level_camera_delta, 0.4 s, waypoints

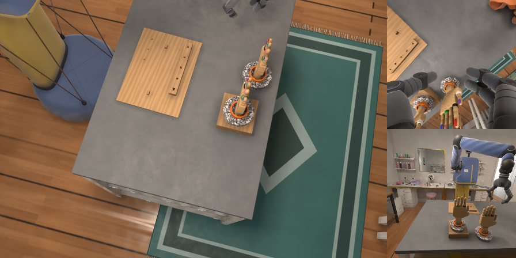R 199 1090 784, 1 100 1, 90 -1 44, 60, tips 0 -42 167, 15 40 169, -15 40 169. Base. Camera 2147, 1 96 29, 100 -1 0

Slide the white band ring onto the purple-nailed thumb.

done
